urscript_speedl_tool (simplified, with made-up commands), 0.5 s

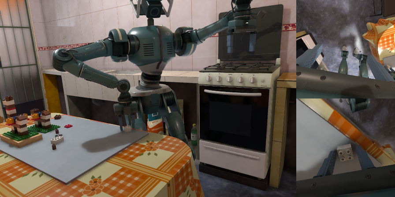R -127 382 1027, 0 100 0, 96 0 28, 49. L 402 37 972, 0 100 0, -93 0 -37, 110. Base. Camera 411, -1 23 97, 100 6 0

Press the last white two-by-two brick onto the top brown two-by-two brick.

right: speedl(in_tool([0.000, 0.000, 0.000, 0.00, 0.00, 0.00]), a=5)
right: rq_move(255)
left: speedl(in_tool([0.000, 0.000, 0.000, 0.00, 0.00, 0.00]), a=5)
left: rq_move(0)
set_base([0.000, 0.000, 0.000])
